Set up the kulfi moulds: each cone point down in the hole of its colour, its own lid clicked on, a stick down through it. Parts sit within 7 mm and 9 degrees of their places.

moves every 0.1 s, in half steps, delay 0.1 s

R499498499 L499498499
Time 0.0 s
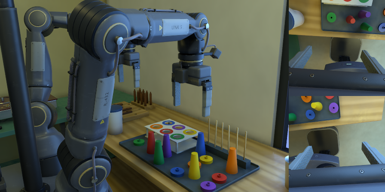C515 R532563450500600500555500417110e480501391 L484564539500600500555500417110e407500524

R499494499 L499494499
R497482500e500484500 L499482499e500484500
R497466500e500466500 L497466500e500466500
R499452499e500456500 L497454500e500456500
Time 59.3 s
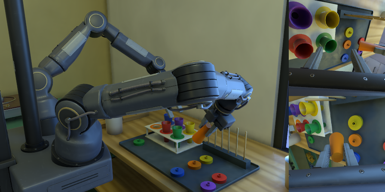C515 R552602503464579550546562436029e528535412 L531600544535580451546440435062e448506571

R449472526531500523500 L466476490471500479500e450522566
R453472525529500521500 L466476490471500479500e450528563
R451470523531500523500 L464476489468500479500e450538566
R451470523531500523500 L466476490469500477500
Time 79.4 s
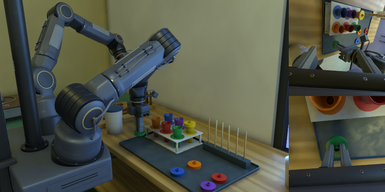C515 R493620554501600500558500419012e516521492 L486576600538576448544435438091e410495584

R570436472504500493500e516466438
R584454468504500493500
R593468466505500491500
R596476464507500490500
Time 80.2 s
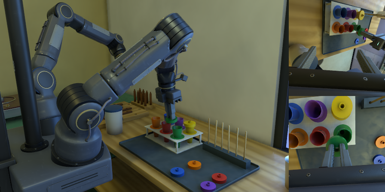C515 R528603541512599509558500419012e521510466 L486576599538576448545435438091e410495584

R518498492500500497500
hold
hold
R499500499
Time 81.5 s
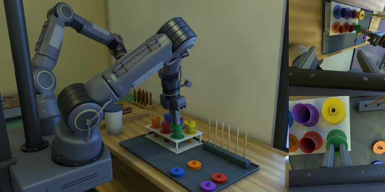C515 R531610539513599509558500419012e524512465 L486576599538576448545435438091e410495584

R507502504499500504500
R504504501495500509500
R500508500491500513500
R499510499489500515500
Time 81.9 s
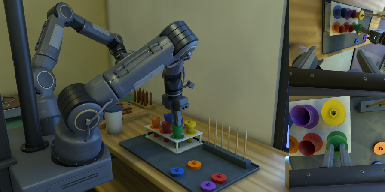C515 R532611539508600506558500419012e525515466 L486576599538576448545435438091e410495584

R499508499491500513500
R499504499495500509500
hold
R500502497
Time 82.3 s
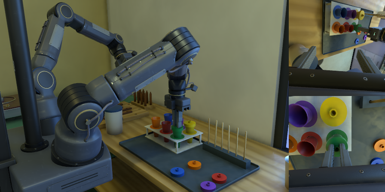C515 R532612540500600500558500419012e527520469 L486576599538576448545435438091e410495584

hold
R500504497
R499512499
R499520499
R498528496
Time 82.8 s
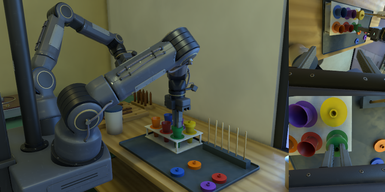C515 R532612540500600501558501419012e527520469 L486576599538576448545435438091e410495584

R498534496
R498536496500500500500
hold
hold
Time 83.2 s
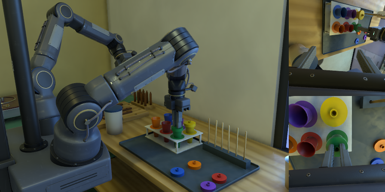C515 R532613540500600500558500419012e527520470 L485576599538576448544435438091e411495584

hold
R500522494e508516497
R500508494
R498496496
R497484494
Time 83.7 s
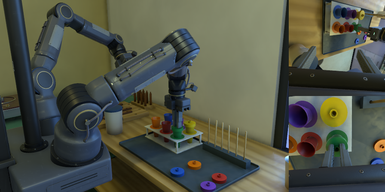C515 R533613540500600500558500419012e527521469 L486576599538576448545435438091e411496584

R497482494
hold
hold
hold
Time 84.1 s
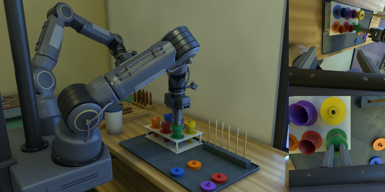C515 R532610539500600500558500419012e526519468 L486575599538576448545435438091e410495584

R500504500
R500508500
R500510500
R500508500500500500518
R499504499
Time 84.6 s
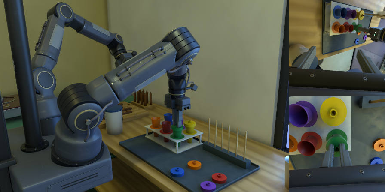C515 R533612540500600500558500419012e527520469 L486576599538576448545435438091e410495584

hold
hold
hold
hold
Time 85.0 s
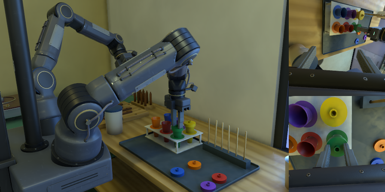C515 R532612540500600500558500419030e527520469 L486576599538576448545435438091e410495584

R500498497
R500484497
R501470490
R510472460
R521484427e504480436
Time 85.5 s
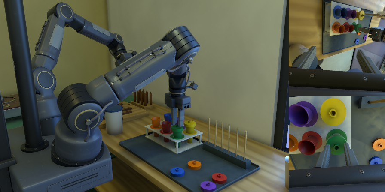C515 R533609539500600500558500419030e526518468 L486576599538576448545435438091e410495584

R527504408e508488426
R529522401e507492425
R527534400e504496430
R527536403e502500436
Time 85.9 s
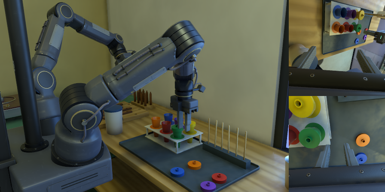C515 R538610521500600500558500419030e527514452 L486575599538576448545435438091e410495584

R525546411e505510445
R521554427
R514552453
R505538483
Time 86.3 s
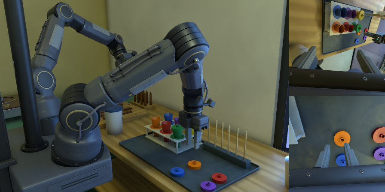C515 R544620502500600500558500419030e528516440 L486576599538576448545435438091e410495584

R498520496
hold
hold
hold
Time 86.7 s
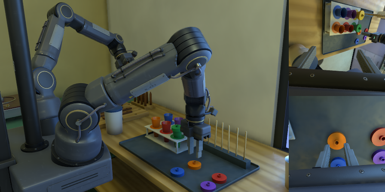C515 R544625500500600500558500419030e529518440 L486576599538576448545435438091e410495584

hold
hold
hold
R499500501
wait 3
R499510499
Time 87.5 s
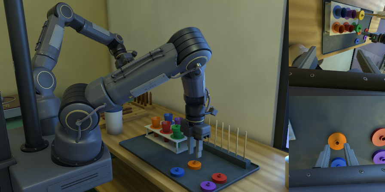C515 R544626500500600500558500419030e529518440 L486576599538576448545435438091e410495584

R499522499
R499530499
R499530499
R499526499
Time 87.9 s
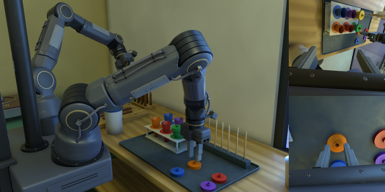C515 R544630500500600500558500419030e530521442 L486576599538576448545435438091e410495584

R499520499
R499510499
hold
R499500499500500500470
